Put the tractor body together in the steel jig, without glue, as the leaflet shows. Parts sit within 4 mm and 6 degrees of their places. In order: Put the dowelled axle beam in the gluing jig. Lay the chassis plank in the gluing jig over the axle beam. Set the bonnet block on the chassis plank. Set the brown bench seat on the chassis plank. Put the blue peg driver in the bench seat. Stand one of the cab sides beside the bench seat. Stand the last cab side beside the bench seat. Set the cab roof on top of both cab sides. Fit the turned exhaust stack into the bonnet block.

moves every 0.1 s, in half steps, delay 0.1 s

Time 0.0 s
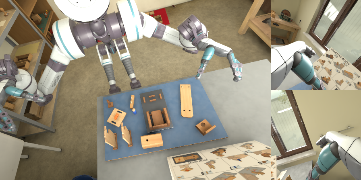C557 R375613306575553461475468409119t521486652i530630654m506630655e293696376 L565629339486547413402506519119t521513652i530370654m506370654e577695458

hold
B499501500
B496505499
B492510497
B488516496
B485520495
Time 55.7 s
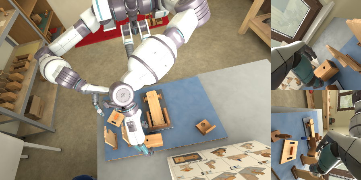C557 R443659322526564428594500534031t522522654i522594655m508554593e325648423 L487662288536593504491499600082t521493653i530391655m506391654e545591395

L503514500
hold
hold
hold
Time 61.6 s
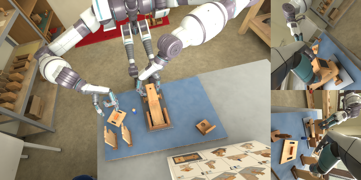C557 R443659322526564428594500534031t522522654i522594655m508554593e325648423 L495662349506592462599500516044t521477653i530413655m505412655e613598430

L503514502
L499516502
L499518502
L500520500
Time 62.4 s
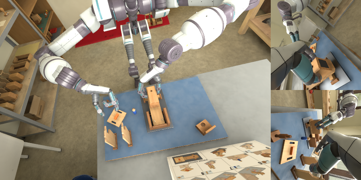C557 R443659322526564428594500534031t522522654i522594655m508554593e325648423 L496669350506591460599501516044t520477653i530413655m505412655e614601430

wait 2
L500504500t501484498i500510498m500506498
Lt500501500i500501500m500501500
Li500499500m500499500
hold
Lt500499500i500499500m500499500
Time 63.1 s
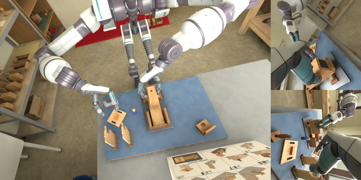C557 R443659322526564428594500534031t522522654i522594655m508554593e325648424 L495669350506591460599501516047t520479653i530412655m505411655e614600430

Lt501500500i500499500m500499500
Lt500504500i500495500m500495500
Lt501507500i500489500m500489500
Lt501510500i500487499m500488499
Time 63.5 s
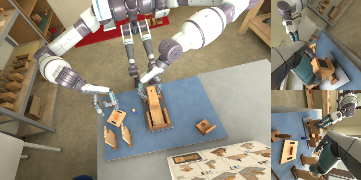C557 R443659322526564428594500534031t522522654i522594655m508554593e325648423 L496669350506591460599501516053t520481653i530408655m505408655e614601430

Lt501506500i500491499
Lt501501500i500497500
Lm501500500
hold
hold
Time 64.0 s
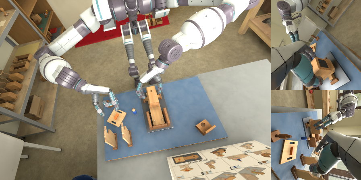C557 R443659322526564428594500534031t522522654i522594655m508554593e325648423 L496669350506591460599501516069t522487653i530398655m506398654e614601430

L500470500502498501500
L502442497504492501500
L514428488509482502500e494462508
L525438476515472504500e492462507
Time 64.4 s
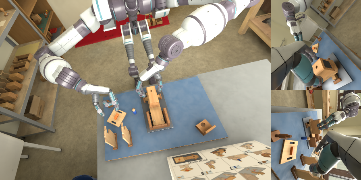C557 R443659322526564428594500534031t522522654i522594655m508554593e325648423 L496662349507592462598501520068t522486653i530398655m506398654e614599431

L535456469518466506500e494472505
L539474464520464507500e496486502
L542488464518466506500e499488504
L545494463517466508500
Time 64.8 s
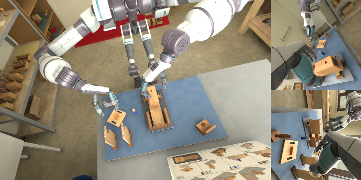C557 R443659322526564428594500534031t522522654i522594655m508554593e325647424 L503654343510597476591501542068t522486653i530398655m506398654e613593432

L543496465516466509500
L545498463514464511500
L546504465514464511500
L546506465514466511500e503502502
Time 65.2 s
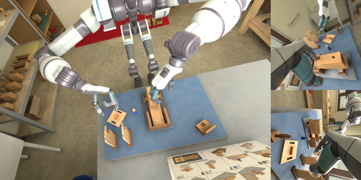C557 R443659322526564428594500534031t522522654i522594655m508554593e325648423 L512654337508599490577500563068t522486653i530398655m506398654e614593433

L546506465513466512500e505498506
L546506465512466514500
L546506465511466516500
L546506465509466514500
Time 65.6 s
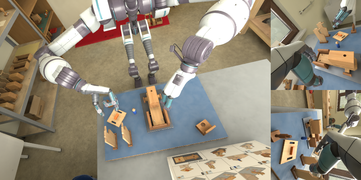C557 R443659322526564428594500534031t522522654i522594655m508554593e325647424 L521655330499600501560500580068t522486653i530398655m506398654e615593434

L548506466508466516500
L548506466508464516500e508504509
L549506467507464518500e510506510
L548506466505466516500e508504509
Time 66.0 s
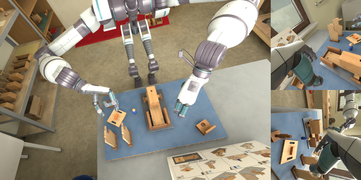C557 R443659322526564428594500534031t522522654i522594655m508554593e325647424 L530656323487599506538500592068t522486653i530398655m506398654e617596435

L548508469505466516500
L548508469504466518500
L548508469501466518500
L548508469501466518500
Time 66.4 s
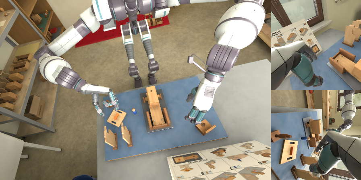C557 R443659322526564428594500534031t522522654i522594655m508554593e325647424 L539657317473596505515500599068t522486653i530398655m506398654e619597437

L547506470500464517500
L547506470500464517500e509502512
L547506470497466518500e509498514
L547506470496466519500
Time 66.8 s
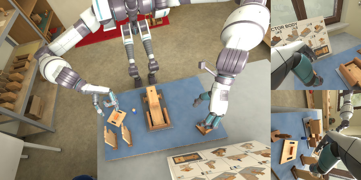C557 R443659322526564428594500534031t522522654i522594655m508554593e325648423 L548659310461592497491499600068t522486653i530398655m506398654e621600439

L546508472496466519500
L546510472494464518500
L545514473492464517500
L541518475492466517500
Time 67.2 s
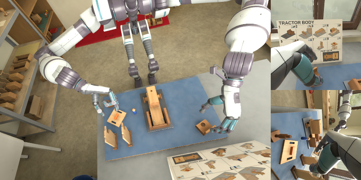C557 R443659322526564428594500534031t522522654i522594655m508554593e325648423 L557660303451585483467500594068t522486653i530398655m506398654e623601442

L532532481492470514500e506512505
L521544488494474511500e504516501
L508542496495484506500e501514496
L501532498
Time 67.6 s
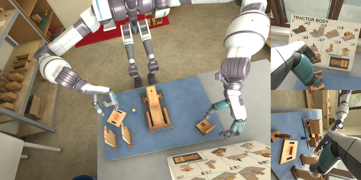C557 R443659322526564428594500534031t522522654i522594655m508554593e325647424 L563666299448579469449499586068t522486653i530398655m506398654e625603443

L498512499
hold
hold
hold
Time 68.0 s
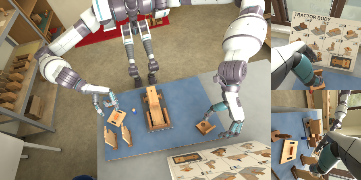C557 R443659322526564428594500534031t522522654i522594655m508554593e325648423 L563669299448579468448500585068t522486653i530398655m506398654e625605443

hold
L497508498502500501500t500496500i500503500m500503500
L494516495t500495500i500505500m500505500
L495526496t500495500i500505500
L498530499t500495500i500505500m500505500
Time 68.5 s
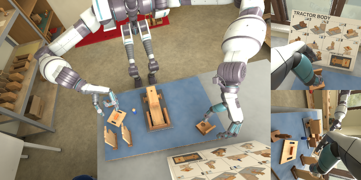C557 R443659322526564428594500534031t522522654i522594655m508554593e325648423 L562671299447579469448499586061t522483653i530402655m506401654e624606442

L500532500i500505500m500505500
L500528500t499496500i500505500m500505500
L500524500t499497500i500505500m500505500
L500516500t500496500i500505500m500505500
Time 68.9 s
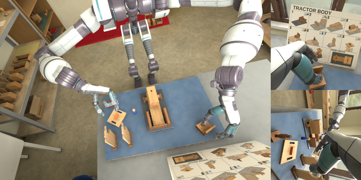C557 R443659322526564428594500534031t522522654i522594655m508554593e325648423 L562677299447579469448499586051t522479653i530407655m506407654e624609441

L500508500t500496500i500505500m500505500
Lt500496500i500505500m500505500
Lt500496500i500505500m500505500
Lt500496500i500505500m500505500
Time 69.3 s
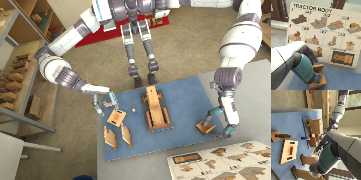C557 R443659322526564428594500534031t522522654i522594655m508554593e325648423 L562679299447579469448499586040t521474653i530414655m506413654e624610440

Lt500496500i500505500m500505500
Lt500496500i500506500m500505500
Lt500496500i500506500m500505500
Lt500496500i500506500m500505500
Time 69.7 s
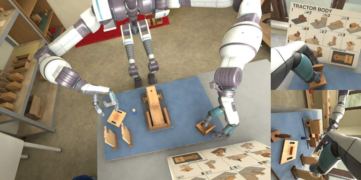C557 R443659322526564428594500534031t522522654i522594655m508554593e325648423 L562679299447579469448499586029t522470653i530420655m506420654e624610440

Lt500496500i500506500m499505500
Lt500496500i500506500m499505500
Lt500495500i500506500m500505500
Lt500495500i500506500m500505500
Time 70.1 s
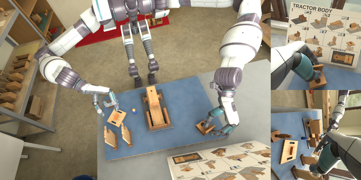C557 R443659322526564428594500534031t522522654i522594655m508554593e325648423 L562679299447579469448499585018t522465653i530427655m505426654e624610440

Lt500495500i500506500m500505500
Lt499495500i500506499m500505500
Lt499495500m500505500
Lt500499500i500502499m501500500
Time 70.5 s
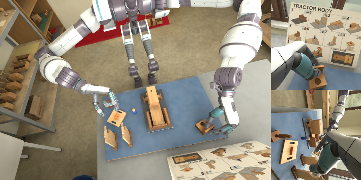C557 R443659322526564428594500534031t522522654i522594655m508554593e325648423 L562679299447579469448499585007t522460653i530433655m506432655e624610440

Lt501491497i500507497m500502498
Lt502482494i500513495m500504497
Lt503476492i499516494m500507497
Lt503478492
Re499500502 L497482500500502500500t503477492i499516494m501507497e499484502
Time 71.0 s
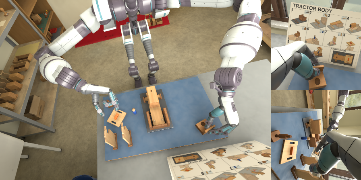C557 R443659322526564428594500534031t522522654i522594655m508554593e325648423 L562679299447579469448499585004t521458653i530435654m506432654e624610440

L494454501500504500500e498470506
L472432504500508500500i500516493e495462504
L444430508500512500500e491466498
L416440512500516500500e484468488
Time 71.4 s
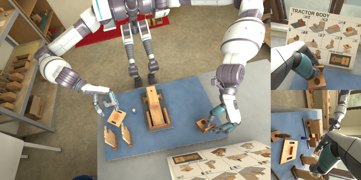C557 R443659322526564428594500534031t522522654i522594655m508554593e325647424 L560671299446579470450499587004t521458653i530436655m506433654e624606441

L399454515500518500500e478474479
L391460516500520500500e475476474
L390464518502520501500e473478473
L388462516502520501500e470478470
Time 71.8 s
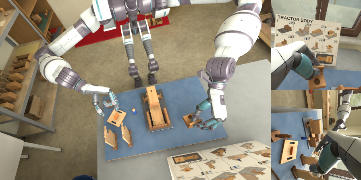C557 R443659322526564428594500534031t522522654i522594655m508554593e325648424 L541661302443579476461500592004t521458653i531436655m506433654e620600438

L388464516500520500500e467480468
L388466516500520500500e463480465
L388466516499520502500e464478468
L406484515499518502500
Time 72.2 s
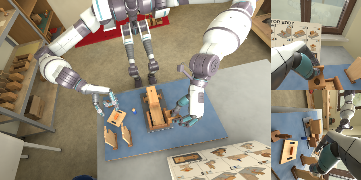C557 R443659322526564428594500534031t522522654i522594655m508554593e325648423 L518654306441579485474499597004t521458653i531436655m506433654e613596431

L434516511502514501500
L466538505502508501500
L487540500
L498528499
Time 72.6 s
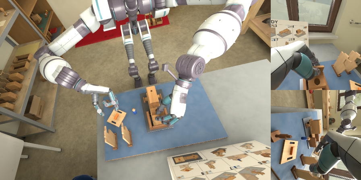C557 R443659322526564428594500534031t522522654i522594655m508554593e325647424 L503655309439579491484499599004t521458653i531436655m506433654e608596425

L502518501
Lt504477492
L500502500
hold
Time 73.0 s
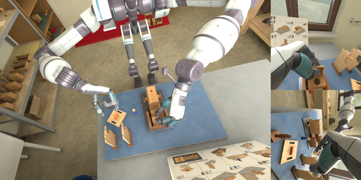C557 R443659322526564428594500534031t522522654i522594655m508554593e325647424 L503659309439579491484499599004t521458653i531436655m506433654e609598425

hold
hold
L502510504500490497500
L504520508498480496500e499492502
L501526508e500500500
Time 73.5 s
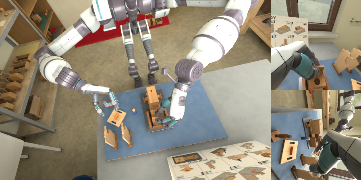C557 R443659322526564428594500534031t522522654i522594655m508554593e325647424 L504660309440579489482499598004t522458653i531436655m506433654e608598425

L500526503498492499500e501508498
L501528498500498500500
L501526498t505477492
L500522500
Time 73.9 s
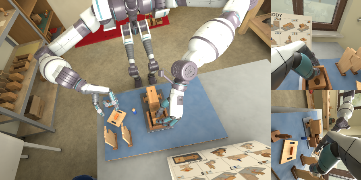C557 R443659322526564428594500534031t522522654i522594655m508554593e325648424 L504665309441579484475501597004t522458653i531436655m506433654e608599424

L499520502
L499514502
L500506500
hold
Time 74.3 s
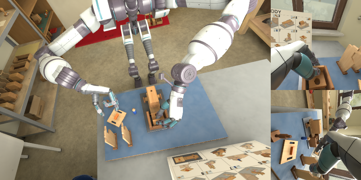C557 R443659322526564428594500534031t522522654i522594655m508554593e325648424 L504669309441579484475501597004t522458653i531435655m506433654e609602424

hold
Lt502488496i499508497m500504498
Lt500501500i500501500m500501500
Li500499500m500499500
hold
Lt501500500i500499500m500499500
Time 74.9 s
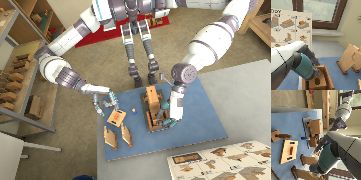C557 R443659322526564428594500534031t522522654i522594655m508554593e325648423 L504669309441579484475501597007t522460653i531434655m506432655e609602424

Lt500501500m500499500
Lt500505500i500495500m500494500
Lt500508500i500489499m500489500
Lt499506500i499487499m500491500
Lt499502500i499491500
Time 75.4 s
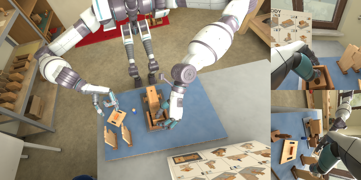C557 R443659322526564428594500534031t522522654i522594655m508554593e325648424 L504670309441579484475501597020t522466653i531427654m506423654e609602424

Lt500498500
Lt500497500
Lt500497500i500501500
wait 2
R524506508501510498500 L506474502i500499500m500499500e503478510
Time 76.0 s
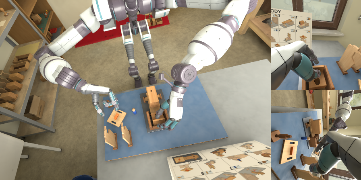C557 R443659322526564428594500534031t522522654i522594655m508554593e325648423 L504670309441579484475501597022t522464653i530421655m506421654e609602424

R550516517502522497500 L516450505500502503500i500499500
R574520525502530494500 L550442513497504508500
R581520528500532493500 L586462522498506513500e558498566
R587522527500534493500 L610482527498506516500e570512580
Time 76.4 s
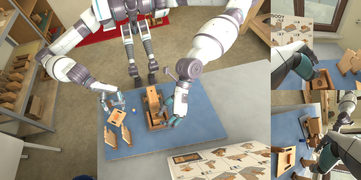C557 R452662325516565426598497519031t522522654i522594655m508554593e327649421 L510661311439577484476501597023t521464653i530420655m506420654e611599428

R586524529500534493500 L611492528497508518500e571528583
R577520524499532492500 L610498530497508518500e566542579
R564520521498526493500 L609500528498508516500e562554578
R539516511498516496500 L597500524499506514500e553562569
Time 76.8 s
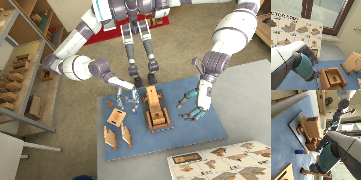C557 R468667330502565424600492496031t522522654i522594655m508554593e337657412 L532659317429569486481500598023t521464653i530420655m506420655e625603444

R515520506 L579500521499506512500e540558557
R500512500498502499500 L546498512498504509500e520532530
Le507514510
L497500500
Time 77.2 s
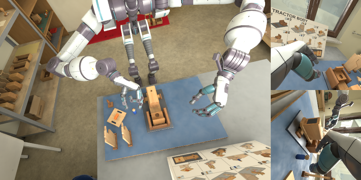C557 R471670332499564423599491491031t522522654i522594655m508554593e341662410 L545658320424564488484500599023t521464653i530420655m506420655e633613455

hold
hold
R502500501
hold
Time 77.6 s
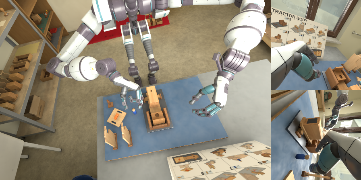C557 R471670331500564423599491492031t522522654i522594655m508554593e341662409 L545658320424564488484500599023t521464653i530420655m506420655e634614455

R502502501
hold
hold
hold
R498514499t499504500i500495500
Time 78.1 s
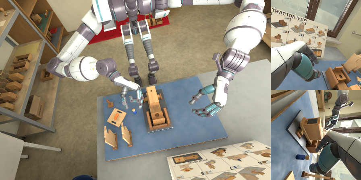C557 R471670332500564423599491492031t522522654i522594655m508554593e342662409 L545658320424564488484500599023t521464653i530420655m506420655e633614455

R498530499t499506500i500494500
R498542499i500493500
R500540500t500506500i501493500
R500532500500498500500t500505500i501493500
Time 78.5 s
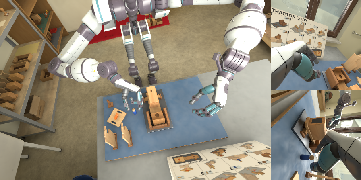C557 R471676331500564423599490491023t521527654i522588655m508554593e341665411 L544658320424564488484500599023t521464653i530420655m506420655e633614455

R500524500t500506500i501493500
R500512500t500506500i501494500
Rt500506500i501494500
Rt500506500i500494500
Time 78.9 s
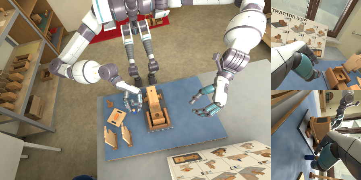C557 R471680332500564423599491492014t521533654i523580655m508554593e341667412 L544658320424564488484500599023t521464653i530420655m506420655e633614455

Rt500506500i500494500
Rt500507500i501494500
Rt500507499i501494499
Rt500503499i500497499
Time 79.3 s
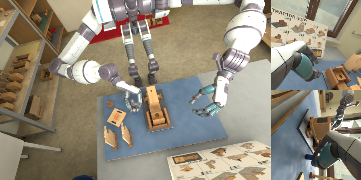C557 R471680332500564423599490492003t521540654i524574656m508554593e341667412 L544658320424564488484500599023t521464653i530420655m506420655e633614455

Rt501505498i501494498m500500499
Rt501509497i501491497m500499496
Rt501511497i502489497
Rm500500496
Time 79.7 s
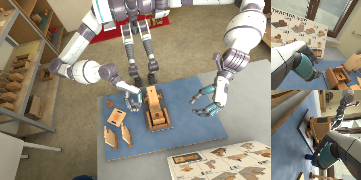C557 R471680332500564423599491492001t522541653i524573655m508554591e341667412 L545658320424564488484500599023t521464653i530420655m506420655e633614455

Rm500500496
Rm500500496
R498500499m500500496
hold
